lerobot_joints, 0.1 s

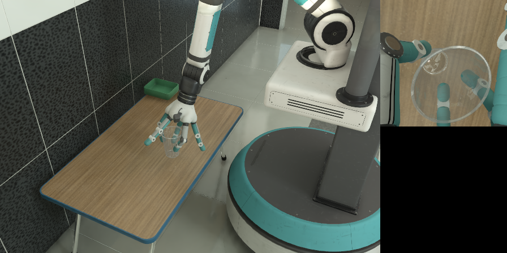R joints -26 42 128 116 19 -49, 439 261 413, 16 39 -91, 78 -61 -13, 51, tips 0 -37 146, 103 -33 138, 19 26 147, -19 26 147, -104 -33 137. Torso joints 328. Camera -53 1093 1200, 36 -71 -60, -89 -45 0
{"j1.pos": -25.5, "j2.pos": 41.7, "j3.pos": 127.7, "j4.pos": 115.8, "j5.pos": 18.6, "j6.pos": -48.8, "grip.pos": 32, "thumb_x.pos": 0.0, "thumb_y.pos": -37.2, "thumb_z.pos": 146.3, "index_x.pos": 102.6, "index_y.pos": -33.0, "index_z.pos": 138.0, "middle_x.pos": 19.0, "middle_y.pos": 25.6, "middle_z.pos": 146.8, "ring_x.pos": -18.9, "ring_y.pos": 25.8, "ring_z.pos": 146.8, "little_x.pos": -103.7, "little_y.pos": -33.3, "little_z.pos": 137.2, "t1.pos": 327.8}

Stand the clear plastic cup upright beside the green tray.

{"j1.pos": -21.7, "j2.pos": 41.8, "j3.pos": 126.1, "j4.pos": 108.5, "j5.pos": 18.4, "j6.pos": -43.7, "grip.pos": 23, "thumb_x.pos": 0.0, "thumb_y.pos": -34.3, "thumb_z.pos": 145.3, "index_x.pos": 107.0, "index_y.pos": -34.3, "index_z.pos": 134.0, "middle_x.pos": 16.8, "middle_y.pos": 23.2, "middle_z.pos": 146.2, "ring_x.pos": -17.0, "ring_y.pos": 23.8, "ring_z.pos": 145.8, "little_x.pos": -107.9, "little_y.pos": -34.7, "little_z.pos": 133.3, "t1.pos": 327.8}
